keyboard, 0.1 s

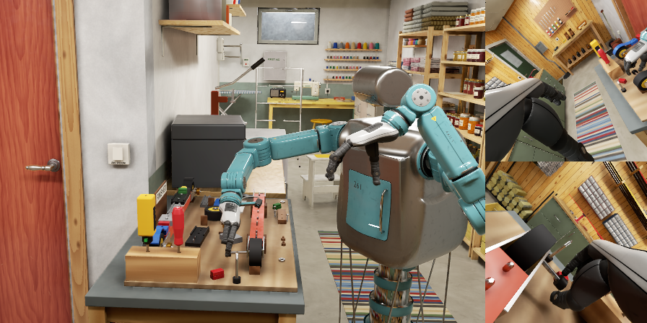R -34 547 1350, -13 95 -28, -2 -29 -96, 20, tips 15 23 124, 16 71 126, 6 43 74. L 258 277 1135, -17 98 -3, 96 17 22, 96, tips 15 12 123, 21 -106 124, 4 -106 125. Base. Camera 1495, 0 21 98, 100 -1 0

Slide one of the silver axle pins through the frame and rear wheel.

R> a1 k1 l2 x1
